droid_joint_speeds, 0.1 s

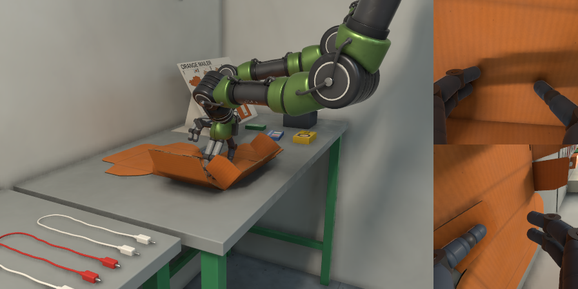R joints -5 30 49 11 -74 -70, 663 -48 48, 24 75 -62, 18 59 78, 50, tips 0 -33 145, 12 34 147, -12 34 146. L joints -14 13 74 39 -77 95, 543 40 19, 7 1 -100, -4 -100 -1, 71, tips 0 44 145, 12 -39 147, -12 -49 146. Torso joints 710. Base. Camera 38 954 387, 47 -84 -28, -87 -49 -1

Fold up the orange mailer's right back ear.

[0.24, -0.15, 0.63, 0.01, -0.51, -0.14, 0.54, 0.000, 0.000, 0.000, 0.000, 0.000, 0.000, 0.000, 0.000, 0.000, -0.01, -0.01, 0.01, -0.01, 0.00, 0.01, 0.55, 0.000, 0.000, 0.000, 0.000, -0.013, 0.000, 0.000, -0.010, -0.001, 0.000, 0.000, 0.000, 0.00]
